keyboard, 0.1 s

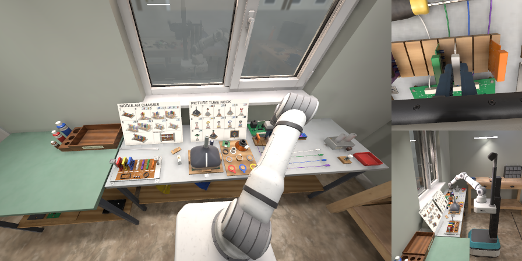R 516 698 618, 2 100 0, -100 2 0, 11. Base. Camera 771, 0 72 69, 100 0 0

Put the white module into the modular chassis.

> a1 r7 x11
